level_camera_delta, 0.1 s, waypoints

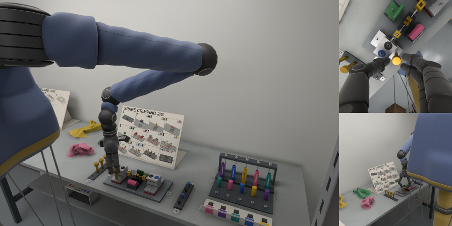R -282 642 887, 0 100 0, 21 0 -98, 28, tips 0 -26 176, 15 24 178, -15 24 178. Base. Camera 1543, -1 38 92, 100 3 0

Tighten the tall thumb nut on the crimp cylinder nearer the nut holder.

R499500500500428500501t500500499i500500500m500500500 B500500500
